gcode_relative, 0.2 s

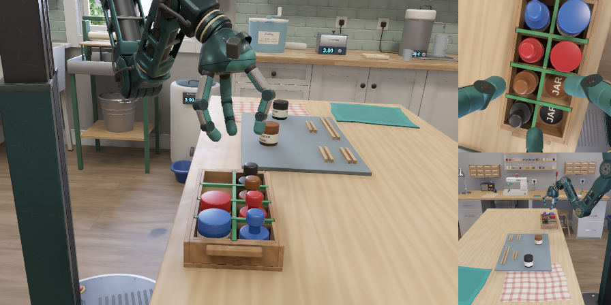R 250 -477 1047, 10 -27 -96, -77 59 -25, 64, tips 0 -40 153, 35 20 153, -35 20 152. Base. Camera 35 -1094 1251, 30 89 -35, 95 -30 4

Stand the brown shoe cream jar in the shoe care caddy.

G91 G1 X20.3 Y23.7 Z0.7 A-6.8 B-2.7 C3.1 S64.3
